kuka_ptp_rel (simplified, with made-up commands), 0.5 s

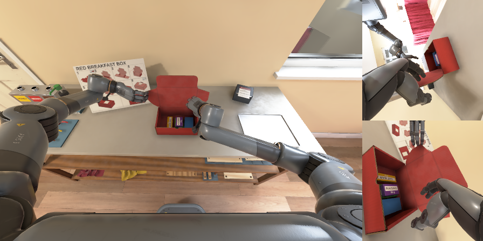R joints 32 47 -58 115 1 -57 38, 586 -78 158, 42 -19 -89, 76 60 24, 71, tips 17 3 124, 28 90 125, 6 90 124, -16 90 121. L joints 64 50 -93 39 -1 78 -8, 688 220 186, 61 -62 -49, 71 70 1, 45, tips 17 -16 123, 26 -78 125, 6 -78 125, -15 -78 121. Torso joints 721. Base. Head 0 52. Camera 125 0 668, 62 0 -79, 0 -100 0

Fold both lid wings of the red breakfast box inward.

R: PTP_REL {A1 -3.84, A2 15.75, A3 0.48, A4 3.58, A5 -0.50, A6 25.11, A7 -8.40}
R: GRIP(65.0)
R: SET_thumb({thumb_x 0.1, thumb_y 3.7, thumb_z 0.2})
R: SET_index({index_x -0.1, index_y -2.7, index_z -0.4})
R: SET_middle({middle_x 0.0, middle_y -2.0, middle_z 0.0})
R: SET_ring({ring_x 0.2, ring_y -1.9, ring_z 0.0})
L: PTP_REL {A1 -0.07, A2 -0.28, A3 -0.07, A4 -0.43, A5 0.08, A6 0.16, A7 -0.09}
L: GRIP(45.1)
SET_torso({t1 1.0})
